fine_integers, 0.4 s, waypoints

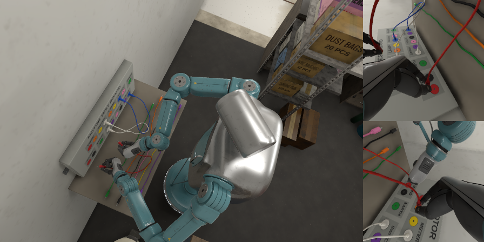R 483 138 213, 75 -27 -60, 32 95 -2, 1, tips 15 35 124, 16 57 126, 6 45 63. L 533 250 115, 76 25 -60, -30 95 1, 0, tips 15 -36 124, 16 -58 126, 6 -45 63. Base. Camera 224 421 1346, 3 -42 -91, -92 -37 14
48318,13774,21277,3503,21932,-2047,78,1543,3519,12413,1585,5669,12605,649,4525,6278,53254,25002,11527,-3266,21907,1825,16,1452,-3629,12446,1573,-5770,12611,641,-4521,6267,0,0,0

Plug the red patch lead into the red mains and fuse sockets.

53512,19008,19431,1101,22308,-652,0,1636,4718,12015,1777,4444,12212,645,4538,6330,55536,24761,9347,-891,22260,474,50,1573,-4956,12030,1800,-4422,12132,638,-4518,6250,-5,0,0
